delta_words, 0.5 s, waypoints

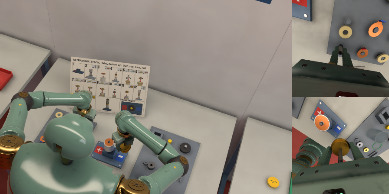R 4 1471 828, 1 100 0, 84 0 54, 57. L -207 1606 1033, 0 100 0, -94 0 33, 14. Base. Camera 1641, 6 79 60, 100 -7 0

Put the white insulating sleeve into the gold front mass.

R left 74 up 20 away 40 ccw 31 close 6 L right 1 tipaway 0 close 4 B500500500
